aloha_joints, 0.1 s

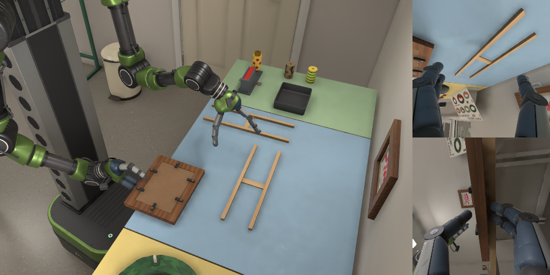R joints -46 -22 73 -153 -87 -28, 393 -92 769, 99 15 0, 0 0 -100, 32, tips 0 -25 145, 12 24 146, -12 23 147. L joints -6 0 117 -21 -60 -117, 601 161 886, 51 -31 -80, 69 70 17, 126, tips 0 75 145, 12 -74 146, -12 -74 147. Torso joints 565. Base. Camera 994 -627 1722, -39 60 -69, 84 54 0
[-0.113, -0.003, 2.044, -0.361, -1.055, -2.041, 1.00, 0.000, 0.075, 0.145, 0.012, -0.074, 0.146, -0.012, -0.074, 0.147, -0.800, -0.390, 1.268, -2.667, -1.513, -0.486, 0.25, 0.000, -0.025, 0.145, 0.012, 0.024, 0.146, -0.012, 0.023, 0.147, 0.565, 0.000, 0.000, 0.000]

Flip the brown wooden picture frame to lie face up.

[-0.082, -0.006, 2.056, -0.340, -1.059, -2.063, 1.00, 0.000, 0.075, 0.146, 0.012, -0.074, 0.146, -0.012, -0.074, 0.146, -0.800, -0.390, 1.268, -2.666, -1.512, -0.486, 0.19, 0.000, -0.021, 0.145, 0.012, 0.020, 0.146, -0.012, 0.018, 0.147, 0.565, 0.000, 0.000, 0.000]
